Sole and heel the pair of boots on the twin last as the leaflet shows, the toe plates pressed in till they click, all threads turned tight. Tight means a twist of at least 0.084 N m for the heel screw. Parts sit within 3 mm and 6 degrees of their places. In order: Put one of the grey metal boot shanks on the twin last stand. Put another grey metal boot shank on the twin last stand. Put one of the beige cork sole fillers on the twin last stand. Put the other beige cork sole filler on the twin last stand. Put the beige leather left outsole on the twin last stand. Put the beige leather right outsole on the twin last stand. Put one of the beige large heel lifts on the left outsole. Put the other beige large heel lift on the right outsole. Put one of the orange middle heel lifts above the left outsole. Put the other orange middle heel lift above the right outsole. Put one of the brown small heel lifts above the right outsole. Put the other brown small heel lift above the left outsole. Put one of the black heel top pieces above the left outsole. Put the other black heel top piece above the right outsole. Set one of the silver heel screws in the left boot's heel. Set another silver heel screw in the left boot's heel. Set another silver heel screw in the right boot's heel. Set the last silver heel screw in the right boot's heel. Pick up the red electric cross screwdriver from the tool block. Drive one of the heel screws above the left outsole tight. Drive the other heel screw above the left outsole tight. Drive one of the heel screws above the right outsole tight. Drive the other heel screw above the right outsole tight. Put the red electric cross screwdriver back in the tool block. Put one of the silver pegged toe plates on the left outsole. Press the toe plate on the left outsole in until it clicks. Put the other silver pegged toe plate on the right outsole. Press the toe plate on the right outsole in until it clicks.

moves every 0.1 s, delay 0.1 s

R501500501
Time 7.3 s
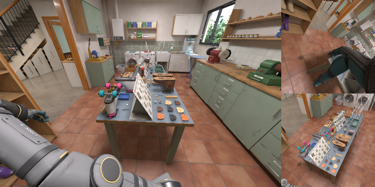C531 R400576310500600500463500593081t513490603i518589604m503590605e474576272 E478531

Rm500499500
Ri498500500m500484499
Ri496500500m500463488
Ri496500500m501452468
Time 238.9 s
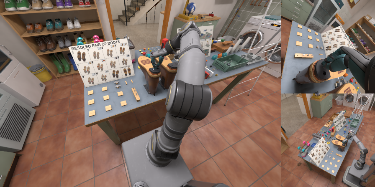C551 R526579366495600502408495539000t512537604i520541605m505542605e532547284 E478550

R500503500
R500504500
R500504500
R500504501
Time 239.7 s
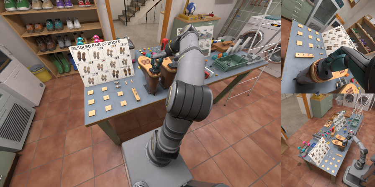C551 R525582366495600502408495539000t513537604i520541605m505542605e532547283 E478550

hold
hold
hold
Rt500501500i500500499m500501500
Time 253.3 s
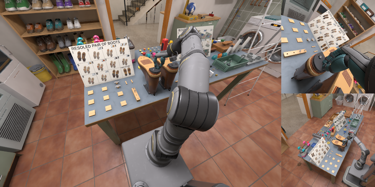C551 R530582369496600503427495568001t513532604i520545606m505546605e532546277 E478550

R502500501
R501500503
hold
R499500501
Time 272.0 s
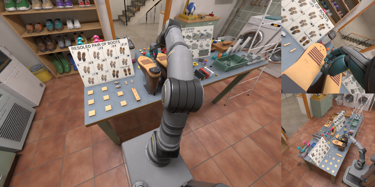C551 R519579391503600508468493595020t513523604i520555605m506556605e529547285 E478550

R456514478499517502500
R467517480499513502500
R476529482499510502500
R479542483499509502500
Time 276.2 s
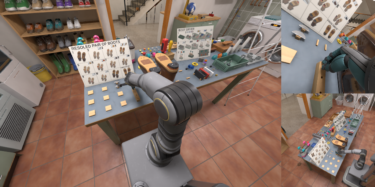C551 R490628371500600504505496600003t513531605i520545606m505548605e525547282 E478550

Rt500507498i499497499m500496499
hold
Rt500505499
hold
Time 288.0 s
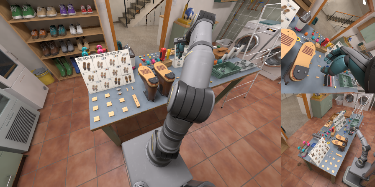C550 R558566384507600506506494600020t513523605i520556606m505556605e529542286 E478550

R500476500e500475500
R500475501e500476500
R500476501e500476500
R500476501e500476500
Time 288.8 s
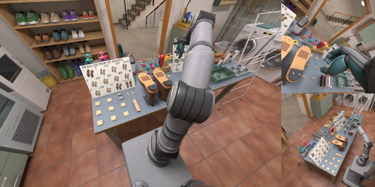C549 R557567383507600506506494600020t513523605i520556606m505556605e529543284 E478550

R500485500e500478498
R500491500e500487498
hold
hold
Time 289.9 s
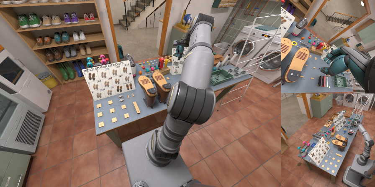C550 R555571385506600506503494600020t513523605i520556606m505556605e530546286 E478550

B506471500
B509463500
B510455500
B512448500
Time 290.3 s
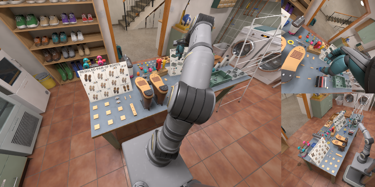C550 R562573386507600506505494600020t513523605i520556606m505556605e534548287 E478550

B513441500
B514436500
B515432501
B516429501
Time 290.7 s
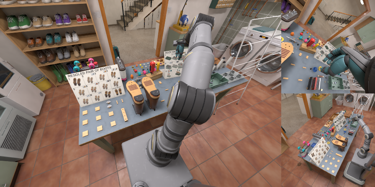C550 R560573384506600506504494600020t513523605i520556606m505556605e537548287 E478550

B517427500
B516426500
B516427500
B516428500
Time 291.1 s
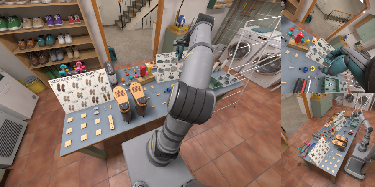C550 R566572388506600506505494600020t513523605i520556606m505556605e539547288 E478550

B516431500
B515434500
B513440500
B512445500
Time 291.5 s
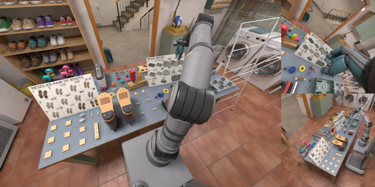C551 R562572386506600506504494600020t513523605i520556606m505556605e537547288 E478550

B511452501
B509460501
B507469500
B505477500
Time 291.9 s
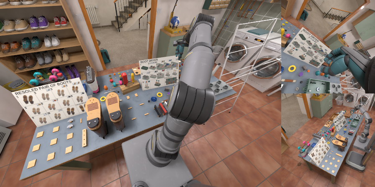C550 R557572386506600505505494600020t513523605i520556606m505556605e529547286 E478550

B503486500
hold
hold
hold
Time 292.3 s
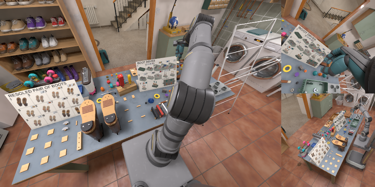C550 R556572381506600506505494600020t513523605i520556606m505556605e528547281 E478550

hold
hold
hold
Rt500495501i500507502m500503501
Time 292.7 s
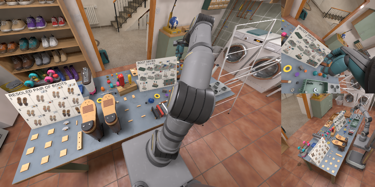C550 R558568378506600506505494600020t513523605i520556606m505556605e531544279 E478550

Rt500484502i499518502m500512502
Rt500473500i498527500m499524502
Rt500471498i498526497m498527500
Rm498523498
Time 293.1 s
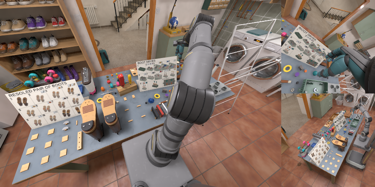C550 R558568378506600506505494600066t513500606i519581607m505577608e531544279 E478550

hold
Ri499503499
hold
R496502502500499500500t500507501i500496501m500497500
R485507505500497500500t500508501m500495500
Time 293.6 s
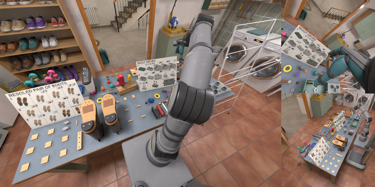C550 R558568378506600506505494600081t513490603i518589604m503589605e531544279 E478550

R472514509499495500500i500495501
R458520513499493501500i500495500m500496500
R450524516499491501500m500496500
R445527517499490501500t500506501i500498501m500498500
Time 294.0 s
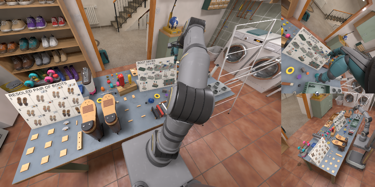C550 R548574382506600505498495600072t513498604i518581606m504584605e529544279 E478550

R444527517498489501500t500499500i500501500m500498500
R444527517498489501500t500499500i500500499m500498500
R444527517499490501500i500499499
R444528517499490501500
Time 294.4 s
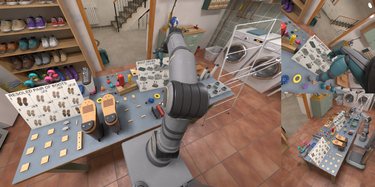C550 R528583387504600504485497599070t513499605i518580605m504581605e528544283 E478550

R444527517499490501500
R445527517499489501500
R445527517499490501500
R445527517499490501500
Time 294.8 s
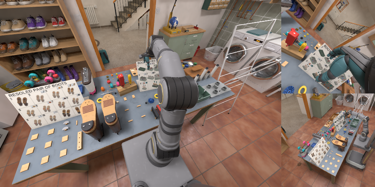C550 R507593393503600503473498596070t513498605i518580605m504581605e525547291 E478550

R444527517499490501500
R444527517499489501500
R445527517499489501500
R445527517499490501500
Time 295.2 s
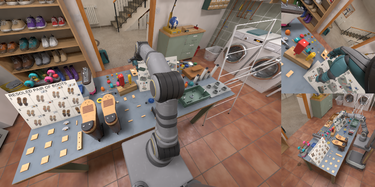C550 R485604400502600501459500591070t513498605i518580605m504581605e519552302 E478550

R445527517499490501500
R447526516500490501500
R452523515500491502500
R463518512500493501500
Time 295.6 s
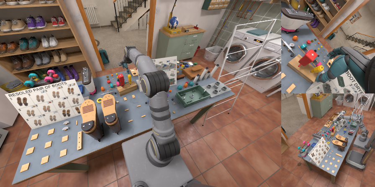C550 R468613405501600500450501586070t513498605i518580605m504581605e512562313 E478550

R474512508500495501500
R487506504
hold
hold
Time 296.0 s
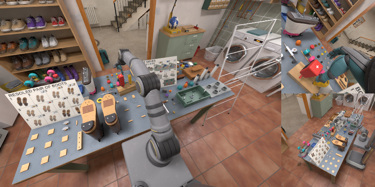C550 R457620410500600500445500583070t513498605i518580605m504581605e508570319 E478550

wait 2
R501500500
R502500500
R502499500
hold
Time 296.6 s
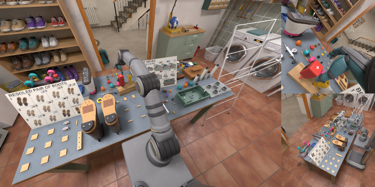C550 R459617407500600500445500583070t513498605i518580605m504581605e509566316 E478550

hold
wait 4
R499513496499503501500t500501500i500498500
R498526493499505501500t500513501i500491501m500496500
R498539493500505501500t500502500i500498500m500498500
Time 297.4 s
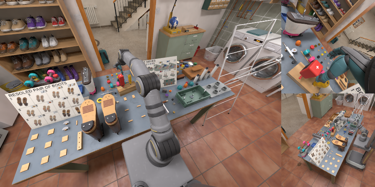C550 R459619407499600499446500584069t513499605i518579605m504580605e509566316 E478550

R500540497t500511501i500493501m500496500
R501534499500501500500t500496499i500503500m500499500
R501524500
R500513500
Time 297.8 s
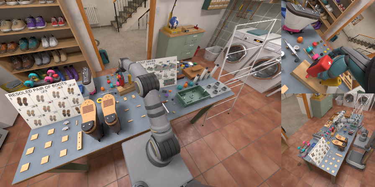C550 R458632405499600499449500586058t513505605i518575606m504577605e508567316 E478550

hold
hold
hold
Rt500504500i500499500m500497500
Rt500509500i500494500m500492500
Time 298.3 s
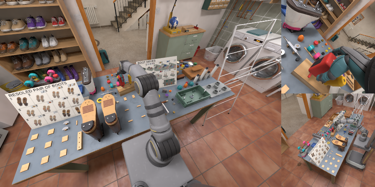C550 R458635405499600499449500586063t513501604i518578606m504577605e508567317 E478550

Rt500513500i500490500m500488500
Rt500512500i500490500m500488500
Rt500511500i500490500m500488500
Rt500509500i500489500m500495500
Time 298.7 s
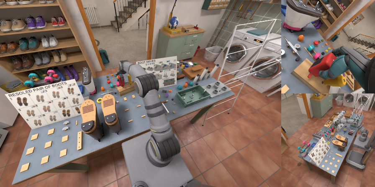C550 R458635405499600499449500586040t513513605i518567606m504565606e508567317 E478550

Rt500503499i500498499m500498499
Rt501514497i500494498m500495497
Rt502524494i499488497m500492497
Rt502526493i499486497m500491497
R501499500t502527492i499483496m500488497
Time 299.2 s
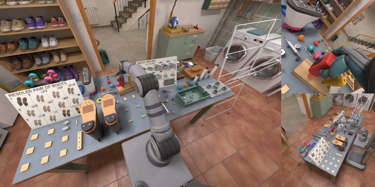C550 R457638408499600499449500586037t513515604i518564605m503565605e506571319 E478550

Rt502526493m500487497
hold
hold
hold
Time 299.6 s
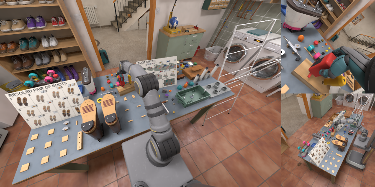C550 R457638408499600499449500586036t513515604i517564605m503564605e506571319 E478550

R500484500
R500467500
R500446500
R500436498
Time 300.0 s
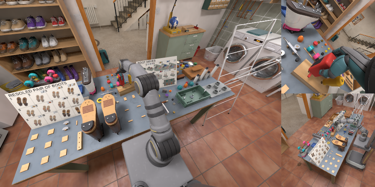C550 R457632408499600499449500586036t513515604i517564605m503564605e507569318 E478550

R497432492t501527492
R492435483
R485443470
R480453458500499500500
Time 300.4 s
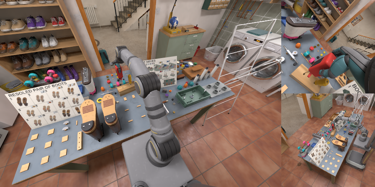C550 R455609404499600499449500586036t513515604i517564605m503564605e507564313 E478550

R477462450
R476467445
R476469444
R476470444500499500500
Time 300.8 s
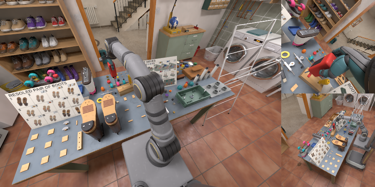C550 R447595387499600500449500586036t513515604i517564605m503564605e507556300 E478550

R479473447
R481477451499499500500
R484483453499499500500
R484489453
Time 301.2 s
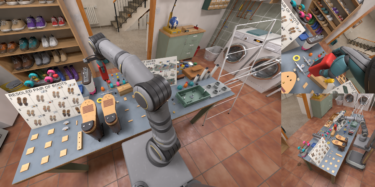C550 R440583365499600500448500585036t513515604i517564605m503564605e511548288 E478550

R483493447t500527492i500484497
R481494441500499499500
R481494436
R482494435
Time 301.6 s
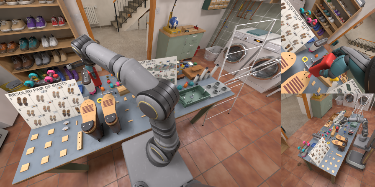C550 R434581345500600500447500585036t512515604i517564605m503564606e514545279 E478550

R483494435499499500500
R484494435
R485495435499499500500
R486495435500499500500
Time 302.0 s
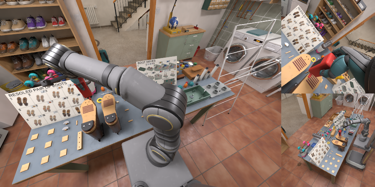C550 R427579322500600500446500584036t511515604i517564605m503564606e517544274 E478550

R487496439
R489496445500499500500
R493499460499499500500
R497503475
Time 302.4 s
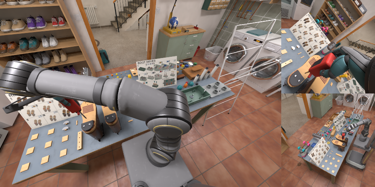C550 R423578300500600500445500584036t511515604i517564605m503564606e517544272 E478550

R499503490
hold
hold
hold
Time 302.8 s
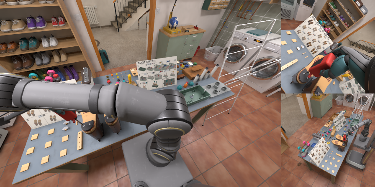C550 R422579295500600499445501583036t511515604i517564605m503564606e517544271 E478550

hold
hold
hold
R501499502
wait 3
